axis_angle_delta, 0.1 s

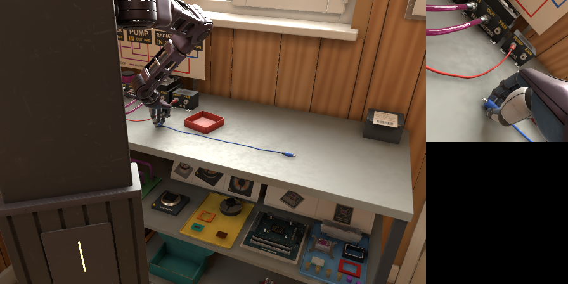R 454 -246 15, 0 0 -100, 76 -65 0, 8, tips 12 28 104, 20 48 105, 5 48 105, -8 34 52, -17 33 47. Base. Camera -760 -105 592, 84 -25 -48, -27 -96 2

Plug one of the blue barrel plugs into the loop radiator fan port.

position: 0.0 0.0 2.9; rotation: 0.42 0.60 -0.68 1.5; gripper: 0.0; thumb: 0.2 1.7 -0.6; index: -0.2 -0.8 -0.3; middle: 0.0 -0.8 -0.4; ring: 0.0 0.0 0.0; little: 0.0 0.0 -0.1
base: 0.0 0.0 0.0
